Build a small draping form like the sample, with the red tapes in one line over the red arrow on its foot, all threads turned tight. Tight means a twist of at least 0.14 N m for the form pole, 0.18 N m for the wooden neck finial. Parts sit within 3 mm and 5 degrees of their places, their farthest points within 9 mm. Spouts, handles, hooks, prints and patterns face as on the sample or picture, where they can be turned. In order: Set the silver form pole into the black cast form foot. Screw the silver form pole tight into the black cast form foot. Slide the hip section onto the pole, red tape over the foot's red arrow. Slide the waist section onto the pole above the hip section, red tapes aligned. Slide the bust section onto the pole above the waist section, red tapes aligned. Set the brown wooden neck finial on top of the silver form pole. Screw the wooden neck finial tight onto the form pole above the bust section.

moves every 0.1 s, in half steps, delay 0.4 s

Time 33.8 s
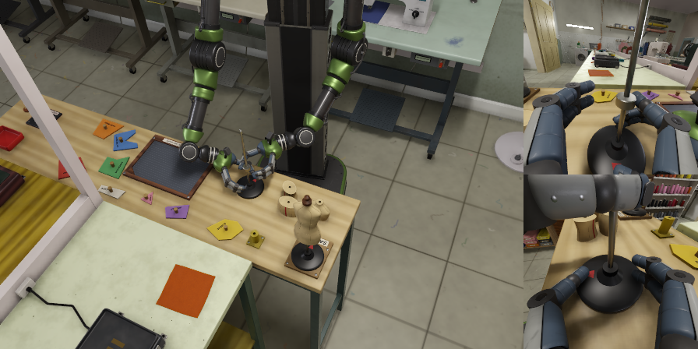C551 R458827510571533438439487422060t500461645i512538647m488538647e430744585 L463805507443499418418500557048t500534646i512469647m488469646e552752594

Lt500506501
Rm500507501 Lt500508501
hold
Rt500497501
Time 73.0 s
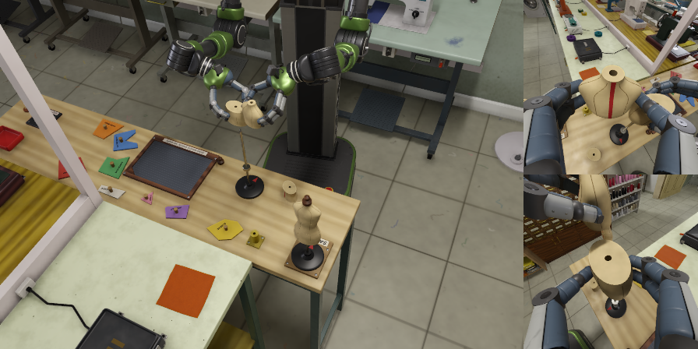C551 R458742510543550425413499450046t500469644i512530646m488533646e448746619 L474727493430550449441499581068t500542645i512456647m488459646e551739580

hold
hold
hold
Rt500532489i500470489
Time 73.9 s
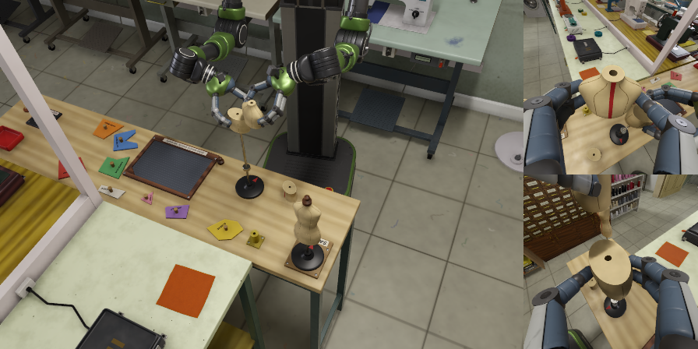C551 R458748510542551425413499450046t500468644i512530646m488533646e449746620 L474727493430550449441499581068t500542645i512456647m488459646e551739580

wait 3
R501508501500498500500
R500518500
R500522500
R500522500500498500500
R501520501
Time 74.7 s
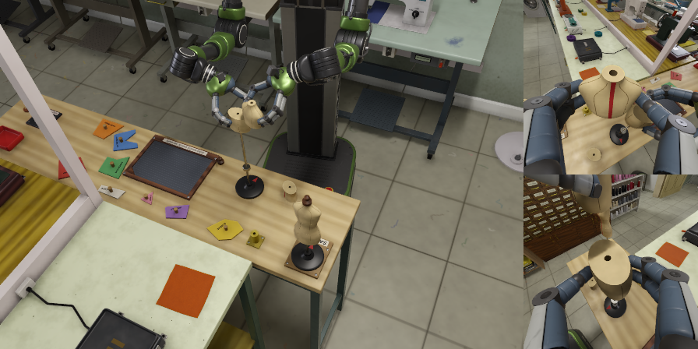C551 R458748510542551425413499450046t500468645i512530646m488532646e449746620 L474727493430550449441499581068t500542645i512456647m488459646e551739580

R501518501
R503516503
R503516503
hold
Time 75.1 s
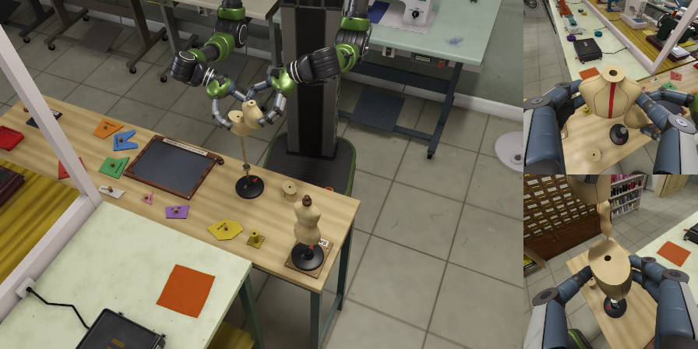C551 R458751510543551426414499449046t500468645i512530646m488532646e449746620 L474727493430550449441499581068t500542645i512456647m488459646e551739580

hold
hold
hold
hold
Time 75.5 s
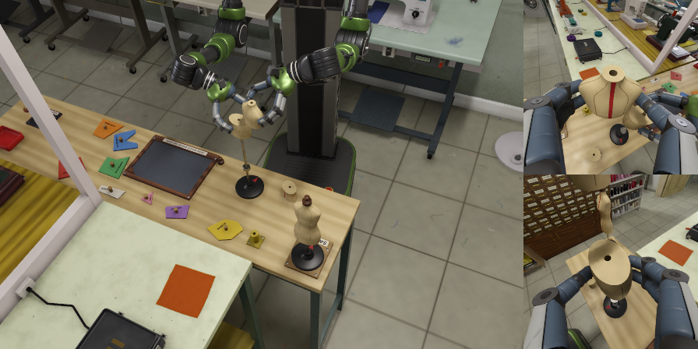C551 R458754510544551426414499449046t500468645i512530646m488532646e449747621 L474727493430550449441499581068t500542645i512456647m488459646e551739580

R500516503
R500536503
R500566503
R501590501
R503606503
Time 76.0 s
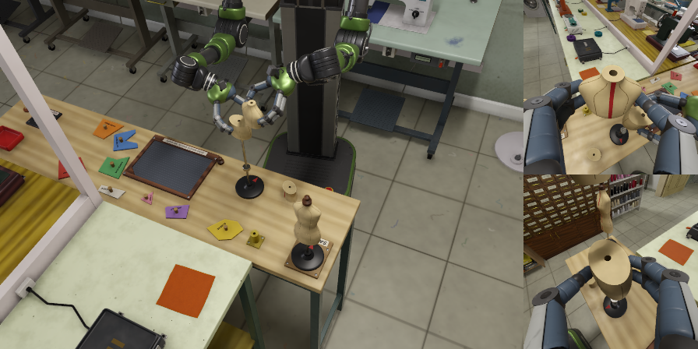C551 R458755510544551426414499449046t500468645i512530646m488532646e449747621 L474727493430550449441499581068t500542645i512456647m488459646e551739580

R503612503
R501614504
R500614503501502499500
R500608503
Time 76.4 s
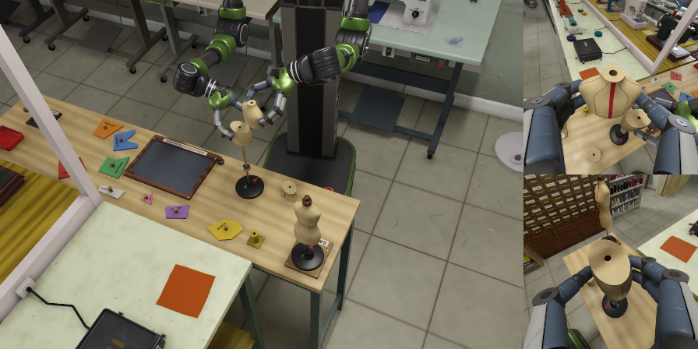C551 R458766510544551426414499449046t500468645i512530646m488532646e450747623 L474727493430550449441499581068t500542645i512456647m488459646e551739580

R500596503
R500568503501500501500
R503542503t500525493i500478493m500478494
R503518503t500509499i500492499m500492499
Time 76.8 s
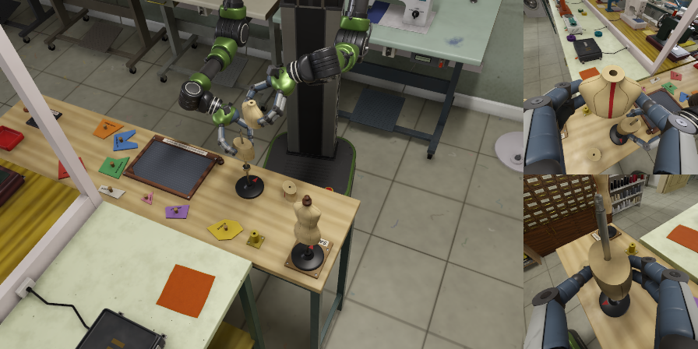C551 R458785510544551426414499449046t500468645i512530646m488532646e450747623 L474727493430550449441499581068t500542645i512456647m488459646e551739580

Rt500499500i500501500m500501500
Rt500498500i500502500m500502500
R501500501t500497500i500503500m500503500
R501500501t500497500i500504500m500504500
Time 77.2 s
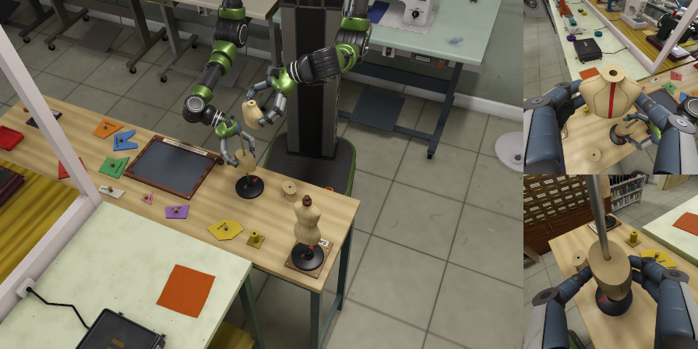C551 R458796510544551426414500449046t500468645i512530646m488532646e449746621 L474727493430550449441499581068t500542645i512456647m488459646e551739580

Rt500491500i500511500m500510500
Ri500510500m500507500
Ri500507500
hold
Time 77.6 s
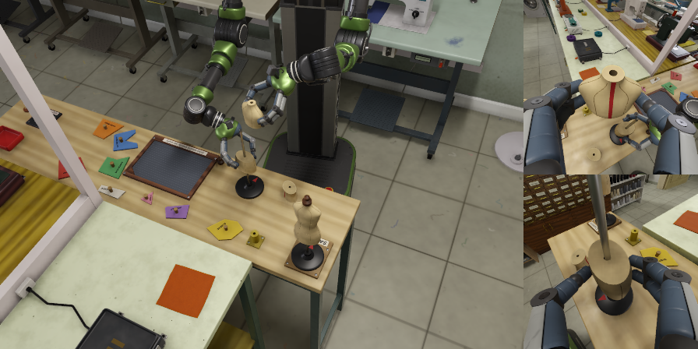C551 R458796510544551426414500449053t500464645i512533646m488536646e449746621 L474727493430550449441499581068t500542645i512456647m488459646e551739580

hold
hold
R494496517
R484492533
R468488562
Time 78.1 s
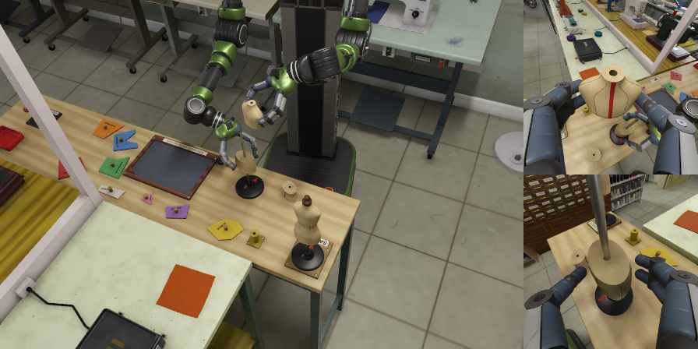C551 R458796510544551426414500449069t500456645i512542646m488542646e449746621 L474727493430550449441499581068t500542645i512456647m488459646e551739580

R457482589500502500500t500502500i500499500m500499500
R451476610500504500500t500501500
R454472624499508499500
R459470630499510499500t500505500i500496500m500496500
R465468633499512499500t500503500i500497500
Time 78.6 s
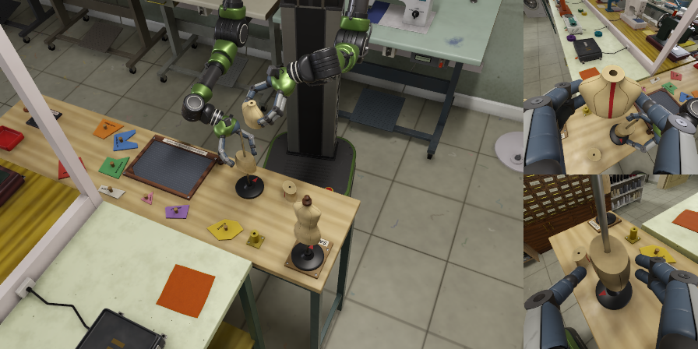C551 R455795515543551426414499449069t500456645i512542646m488542646e450749627 L474727493430550449441499581068t500542645i512456647m488459646e551739580

R466468632499514499500t500508500i500494500m500494500
R468468627500514500500t500501500i500499500m500498500
R474474605500510500500
R481480577500508500500
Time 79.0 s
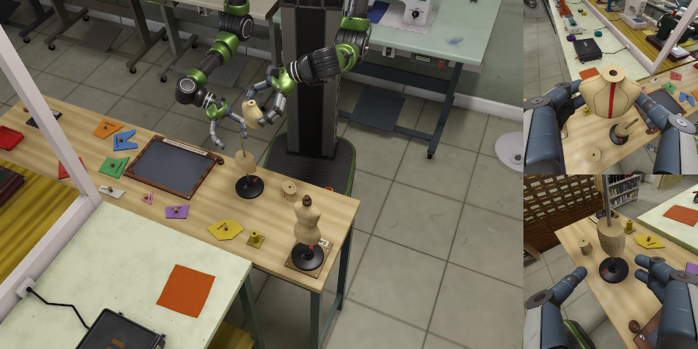C551 R447791535541551424412500453064t500459645i512540646m488540646e456752644 L474727493430550449441499581068t500542645i512456647m488459646e551739579

R490488545
hold
R500498508
hold
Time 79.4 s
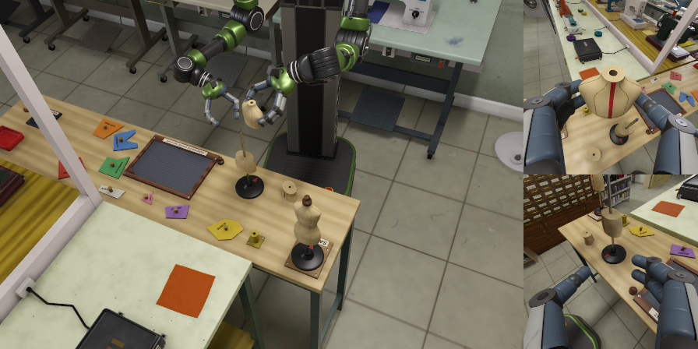C551 R441786554535551421409500459059t500462645i512538646m488537646e464752655 L474727493430550449441499581068t500542645i512456647m488459646e551739579

hold
hold
B501503502
B504512507
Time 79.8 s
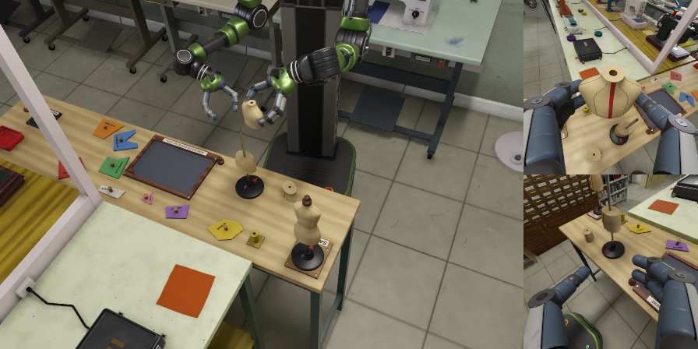C551 R440786558534551421408500461059t500461645i512538646m488537646e466752657 L474727493430550449441499581068t500542645i512456647m488459646e551739579

B509525514
B513538522
B516549528
B518556531
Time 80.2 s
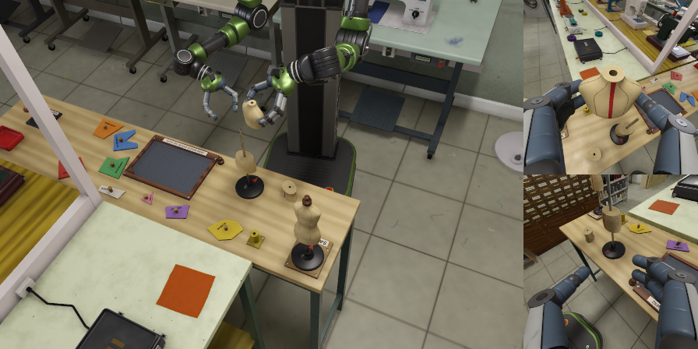C551 R442786557535550421408500460059t500461645i512538646m488537646e467752655 L476727493430550449440500580068t500542645i512456647m488459646e553739579

R507498502499500501500 B519558533
B518557533
B517553530
B515545526
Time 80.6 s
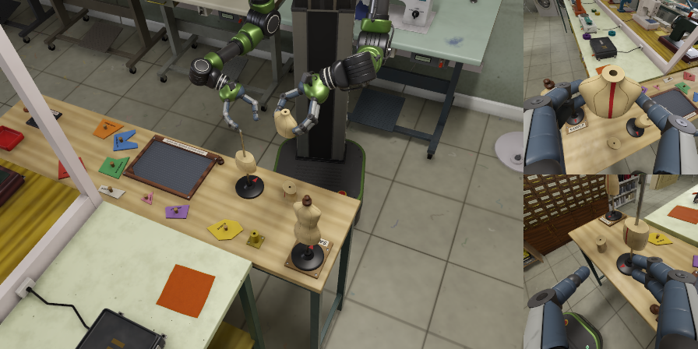C551 R469786539541551424412500453059t500461645i512538646m488537646e485752641 L508727478434550443434499575068t500542645i512456647m488459646e577739570

R494498505 B512535521
B508523514
B503511506
hold
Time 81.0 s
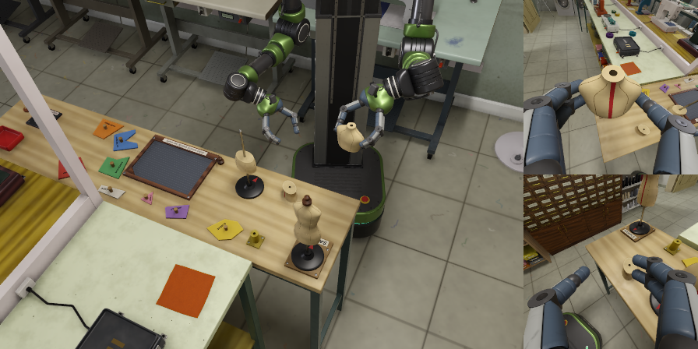C551 R501785523547550428417499445059t500461645i512538646m488537646e508752625 L546727465439550438428499569068t500542645i512456647m488459646e605739564

hold
hold
hold
hold
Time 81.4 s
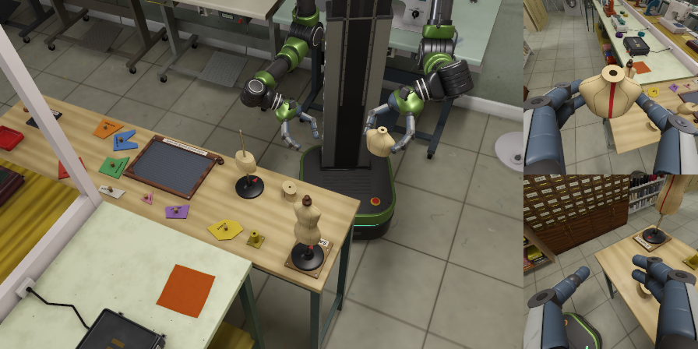C551 R510785519549550429418499443059t500461645i512538646m488537646e515752621 L557727462441550436426499567068t500542645i512456647m488459646e613739563

hold
hold
hold
hold
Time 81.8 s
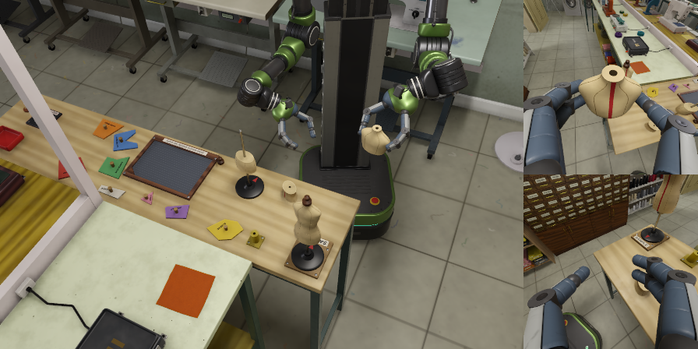C551 R509786519549550429418500443059t500461645i512538646m488537646e514752621 L555727463441550436426499567068t500542645i512456647m488459646e613739563

hold
hold
hold
hold
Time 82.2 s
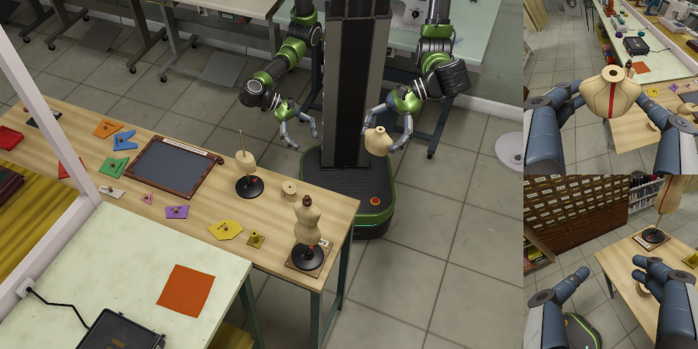C551 R509785519549550429418499443059t500461645i512538646m488537646e514752621 L556727463441550436426499567068t500542645i512456647m488459646e613739563

R497508494500504500500
R491520487500510500500
R479540471500518500500
R468558456500526500500
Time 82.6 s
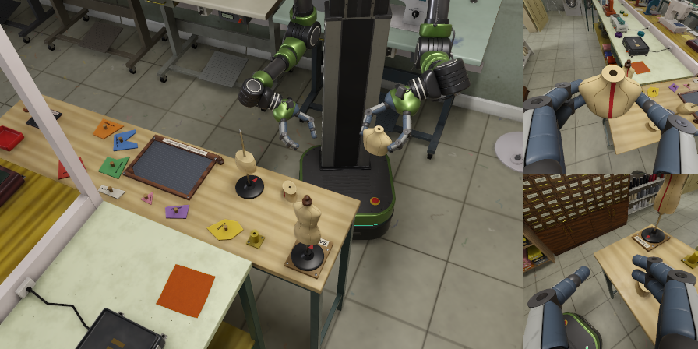C551 R509786519549550429418500443059t500461645i512538646m488537646e514752621 L555727463441550436426499567068t500542645i512456647m488459646e613739563

R459572443500534500500
R454580439500538500500
R453582437500538500500
R456578440500536500500
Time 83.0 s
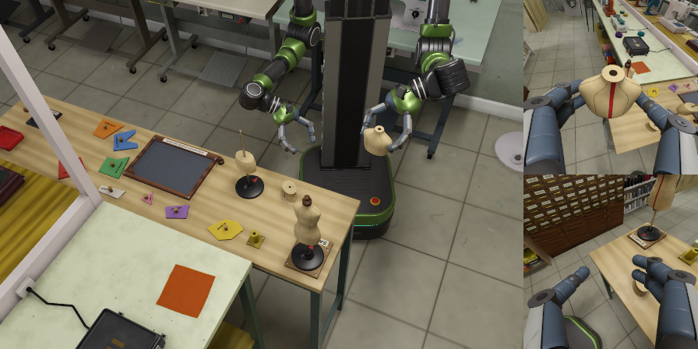C551 R506791515544550425414500450059t500461645i512538646m488537646e513752620 L555727463441550436426499567068t500542645i512456647m488459646e613739563

R464564452500530500500
R475546466500522500500
R487526482500514503500
hold
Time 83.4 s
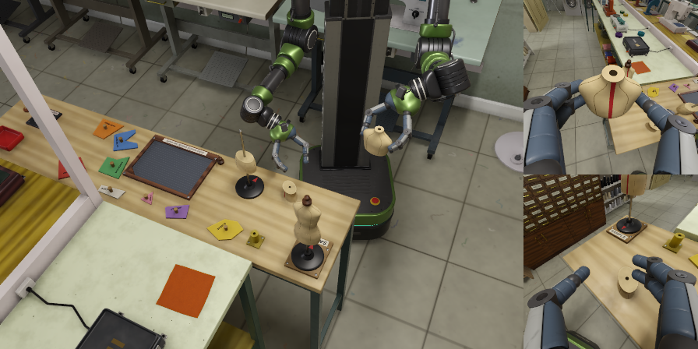C551 R499804504528550418405500468059t500461645i512538646m488537646e510753615 L555727463441550436426499567068t500542645i512456647m488459646e613739563

hold
R501500501
hold
hold
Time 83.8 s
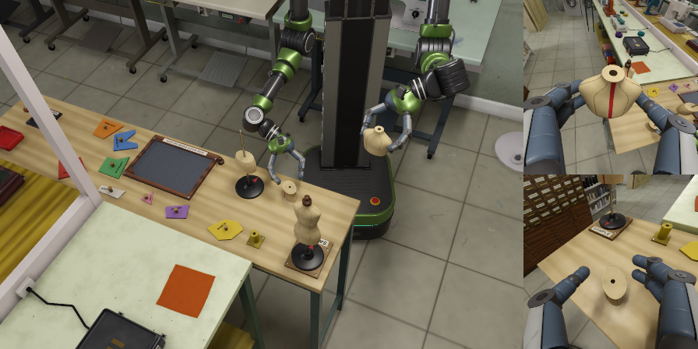C551 R495810499519550416403500477059t500461645i512538646m488537646e509752613 L555727463441550436426499567068t500542645i512456647m488459646e613739563

hold
R500520503500500497500
R499542501
R499562501
R499570501t500504500i500496500m500496500
R500566503t500505500i500495500m500495500
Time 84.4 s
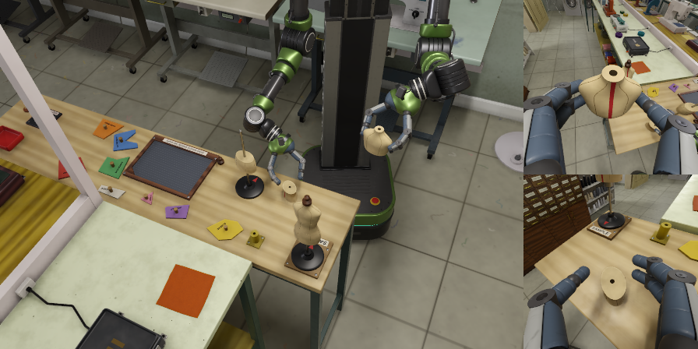C551 R495810499519550416402499478059t500461645i512538646m488537646e509752612 L555727463441550436426499567068t500542645i512456647m488459646e613739563

R500554503
R503534503t500505500i500495500m500495500
Rt500505500i500495500m500495500
hold
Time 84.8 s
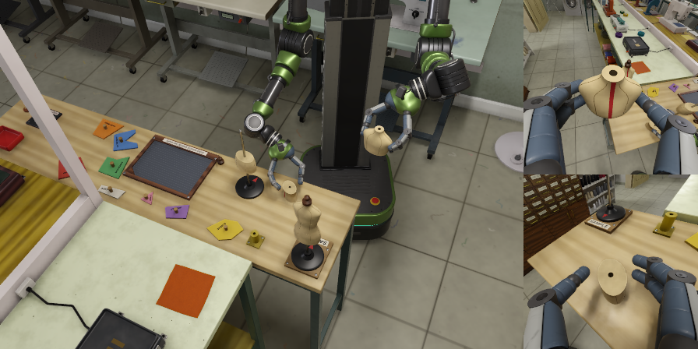C551 R495820499520550416402501478057t500463645i512537646m488536646e506752608 L555727463441550436426499567068t500542645i512456647m488459646e613739563

Rt500504500i500495500m500496500
R500498503t500504500i500496500m500496500
Rt500504500i500496500m500496500
Rt500504500i500496500m500496500
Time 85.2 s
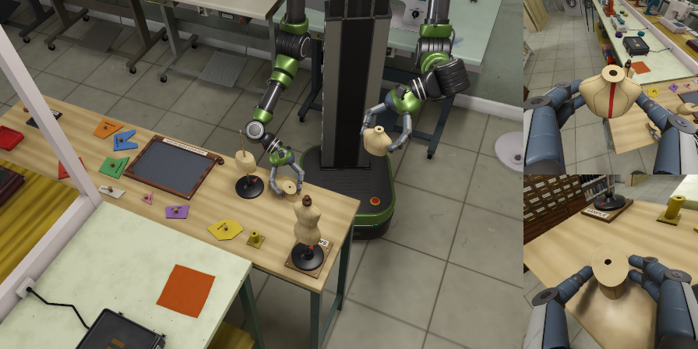C551 R495826499519550416402501478045t500468645i512531646m488531646e504752605 L555727463441550436426499567068t500542645i512456647m488459646e613739563

Rt500499500i500496500m500496500
R501498501t500501500i500500501m500500501
Rt500513496i500491498m500491498
Rt500527490i500482494m500482494
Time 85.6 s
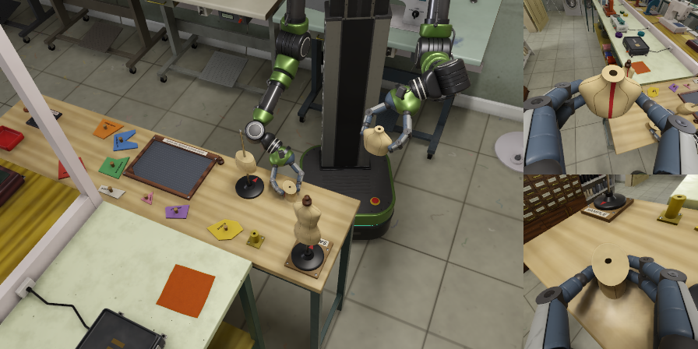C551 R495826499519550416402501478037t500472645i512527646m488527646e504752605 L555727463441550436426499567068t500542645i512456647m488459646e613739563

Rt500534484i500474490m500473490
R501488501i500474490m500473490 L500504503
R501472501i500473489m500472489 L500514503
R500448497497504503500 L497532503501500499500
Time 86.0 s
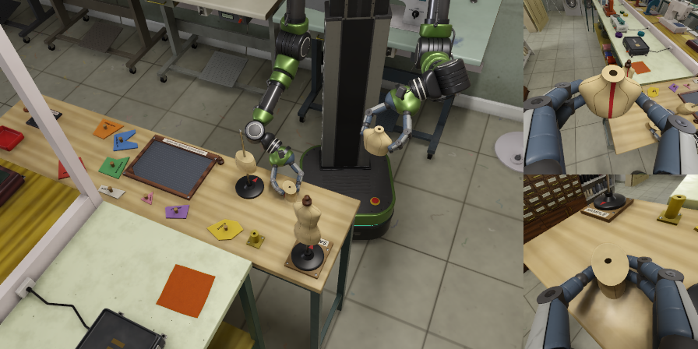C551 R495826499519550416402501478034t500475645i512525647m488525647e504752605 L555727463441550436426499567068t500542645i512456647m488459646e613739563

R498428489491510505500 L496552501502502496500
R497418479487520509500 L496560501
R496422469480528513500 L496554501502502496500
R492428464477536516500 L499538501
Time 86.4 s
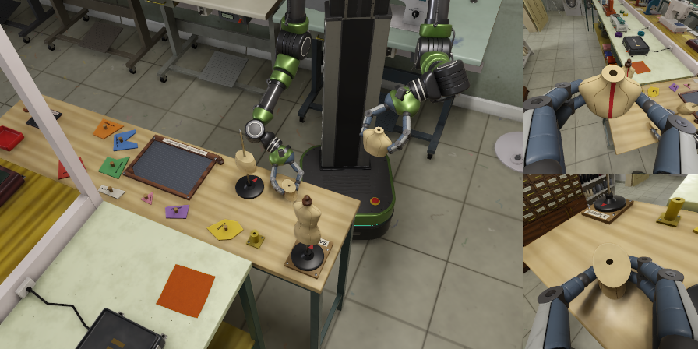C551 R495823499519550416402500478032t500476644i512525646m488525646e506752607 L555729463441550436426499567068t500542645i512456647m488459646e613739563

R489432464474540516500
R484432465474542513500
R482432468474542513500
R480430472474544510500
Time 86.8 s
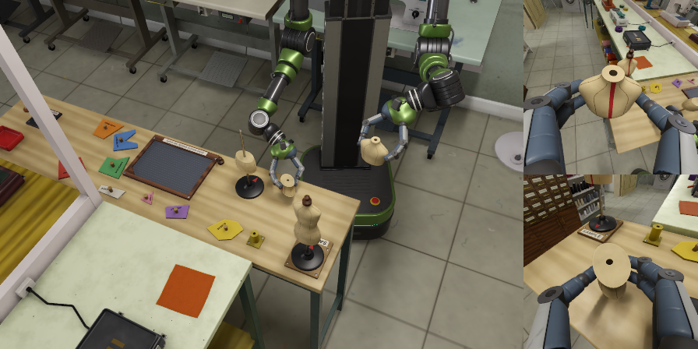C551 R494810494504543410401493492032t500476644i512525646m488525646e510753615 L554738463442552438427500568068t500542645i512456647m488459646e613740565

R477430475476544509500
R475430479476546506500
R471428483477546505500
R469428487477546505500
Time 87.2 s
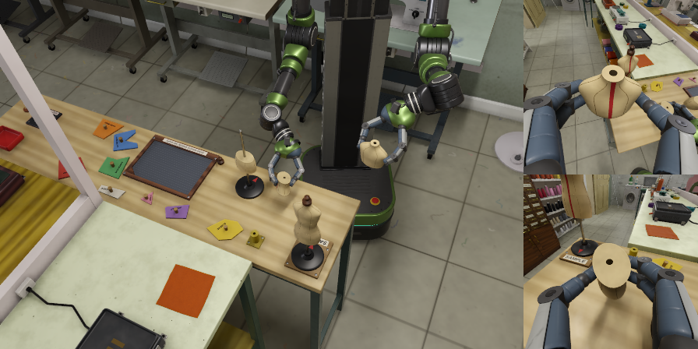C551 R490799488480530407402486517032t500476644i512525646m488525646e512752620 L554739462442552438427500568068t500542645i512456647m488459646e613740565

R468430489479546503500
R466430493479546501500
R465432494482548498500
R463434498483548496500
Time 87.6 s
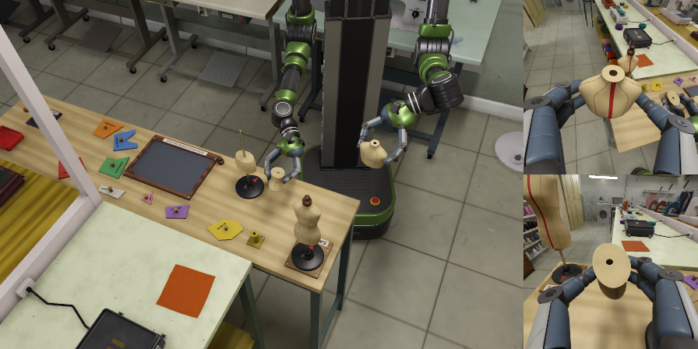C551 R485788485456517412410487543032t500476644i512525646m488525646e512752623 L554739462442552438427500568068t500542645i512456647m488459646e613740565

R463436501482548495500
R463438504483548494500
R463438507485548492500t500530486i500472489
R463442510486548491500
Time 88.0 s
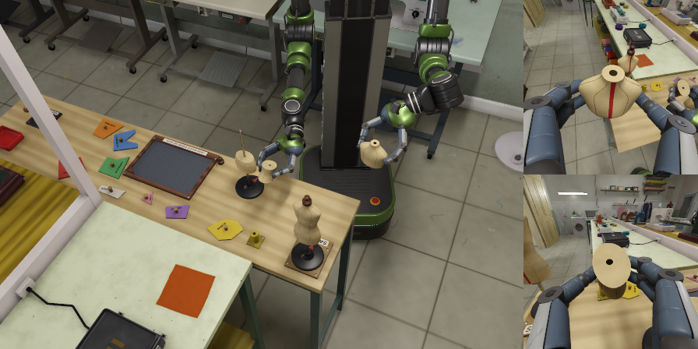C551 R479777484434508425425493565032t500476644i512525646m488525646e511752621 L554739462442552438427500568068t500542645i512456647m488459646e613740565

R464446514488548490500
R465450516486550488500
R467452517488550487500
R468456518488550487500
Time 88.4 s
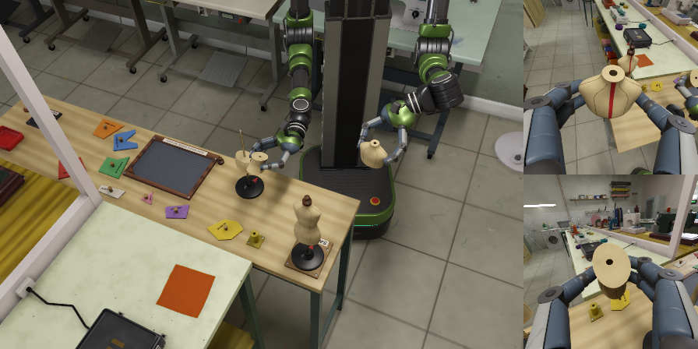C551 R472767484417506444445502583032t500476644i512525646m488525646e511753616 L554739462442552438427500568068t500542645i512456647m488459646e613740565

R471458521489548485500
R472462523491548484500
R475462526492548483500 Lt500482498i500516498
R478464526492548483500
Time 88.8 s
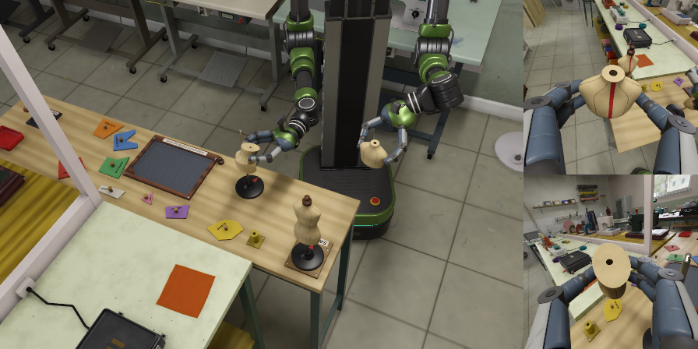C551 R466760487406509469470511595032t500476644i512525646m488525646e511752608 L554739462442552438427500568068t500542645i512456647m488459646e613740565

R479468527494548481500
R483470529494548481500
R485472530495546480500
R489472529497546479500
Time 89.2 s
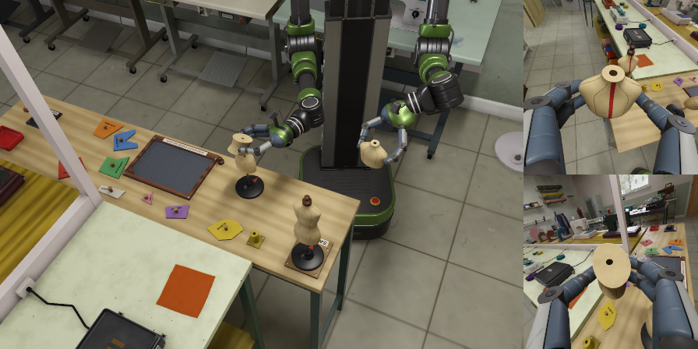C551 R461754491402517494497518598032t500476644i512525646m488525646e511751599 L554739462442552438427500568068t500542645i512456646m488459646e613740565

R492474529497546479500
R496476531497546476500t500530487m500471488
R499478531497546476500
R502478528497546476500
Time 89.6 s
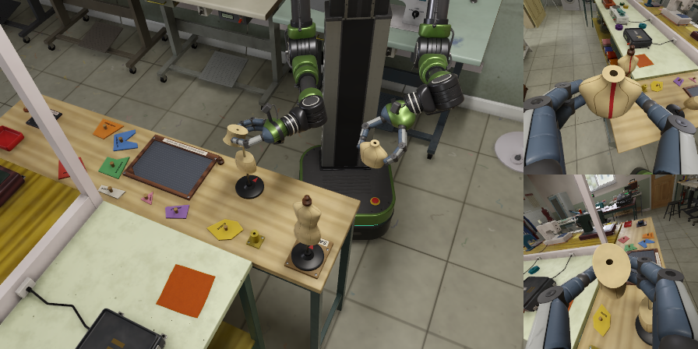C551 R459750496406528518524519595032t500476644i512525646m488525646e512749589 L554739462442552438427500568068t500542645i512457646m488459646e613740565

R506480527498546474500
R509482527501544475500
R512486527507544475500
R512496525508538479500
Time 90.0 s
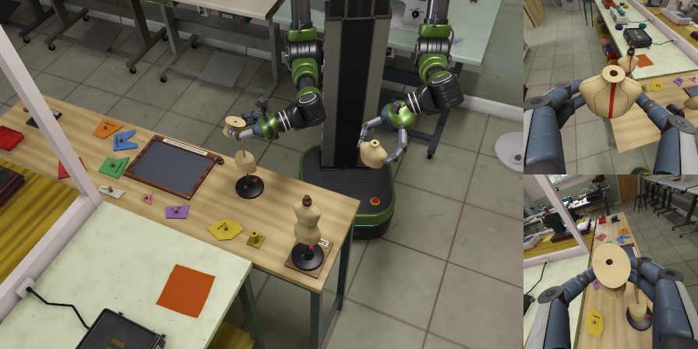C551 R458747501418540541550516585032t500476644i512525646m488525646e511745579 L554739462442552438427500568068t500542645i512457646m488459646e613740565

R510512520508526485500
R507520513506516492500
hold
R503508506
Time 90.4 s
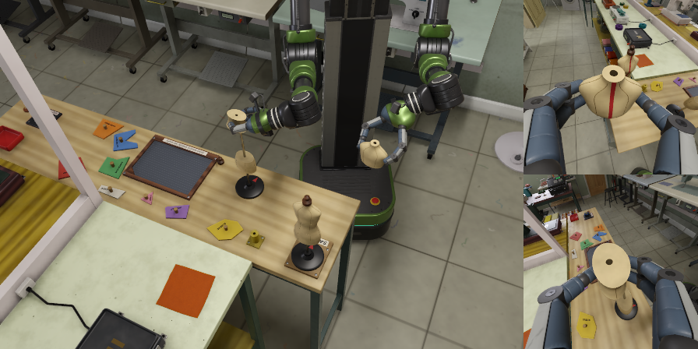C551 R460745506436549560570505571032t500476644i512525646m488525646e510740569 L554739462442552438427500568068t500542645i512457646m488459646e613740565

hold
hold
hold
hold
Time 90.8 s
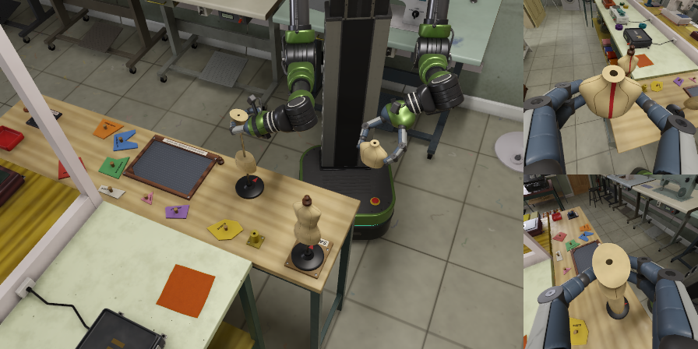C551 R461748507443550565575501566032t500476644i512525646m488525646e509739567 L554739462442552438427500568068t500542645i512457646m488459646e613740566

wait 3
L500498503
hold
hold
R498508504497500494500 L500498503
R496516504496500490500
R496522504496502490500
R497522503
R500520503497500497500
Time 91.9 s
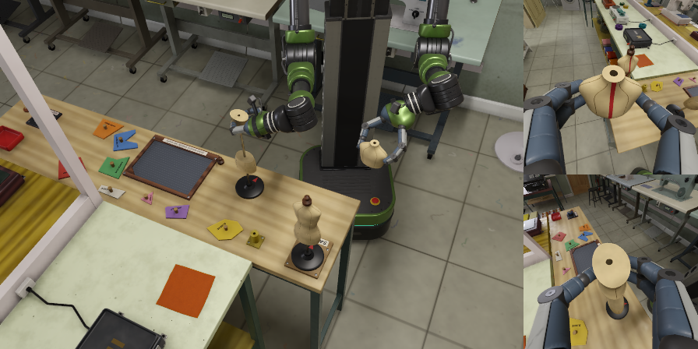C551 R461749507443550565575501566032t500476644i512525646m488525646e509739567 L554739462442552438427500568068t500542645i512457646m488459646e613740565

R501518501
R503516503t500529488
R503514503
hold
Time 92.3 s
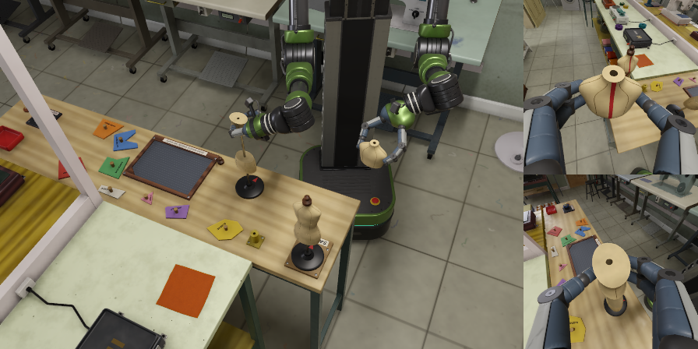C551 R460752507446553565576498565032t500476644i512525646m488525646e508740568 L554739462442552438427500568068t500542645i512457646m488459646e613740565

R500510503
R500510503
hold
hold
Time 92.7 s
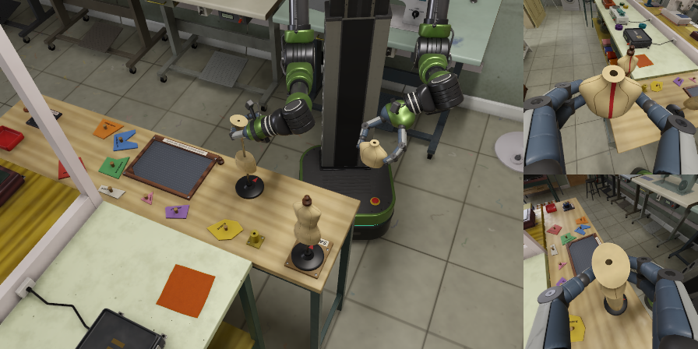C551 R460754507445554564575499566032t500476644i512524646m488525646e508740568 L554739463442552438427500568068t500542645i512457646m488459646e613740565

hold
R500506506497500497500
R498502507494498497500
R497498508493498495500
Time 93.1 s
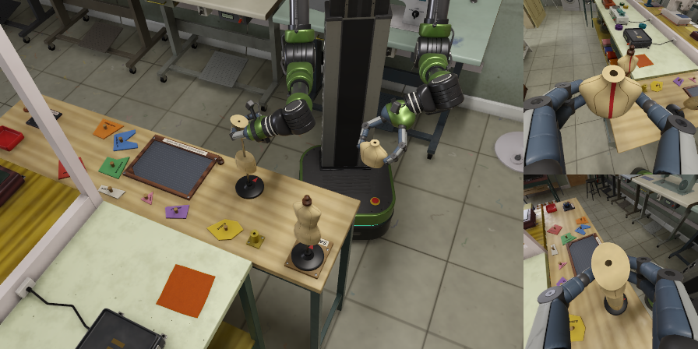C551 R461754507445554564575499566032t500476644i512524646m488525646e508740568 L554739463442552438427500568068t500542645i512457646m488459646e613740565

R497496508493498495500
R498496507
hold
hold
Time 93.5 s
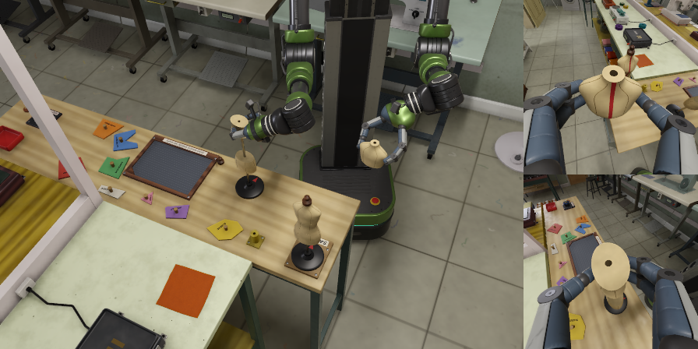C551 R460754507445556562575499566032t500475644i512524646m488525646e508740569 L554739462442552438427500568068t500542645i512457646m488459646e613740565

hold
hold
hold
hold
